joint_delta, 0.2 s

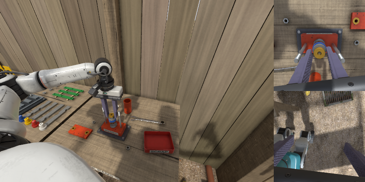R joints 128 63 -84 119 -52 115 -114, 300 -270 362, 0 0 -100, 0 -100 0, 128. L joints 49 83 -45 115 -93 95 59, 368 416 126, 0 0 -100, -49 87 0, 36. Torso joints 378. Base. Camera 138 56 546, 64 53 -56, 64 -77 0

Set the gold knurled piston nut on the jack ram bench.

R500501500501500499500500 L538509455501508486242500 B500500500
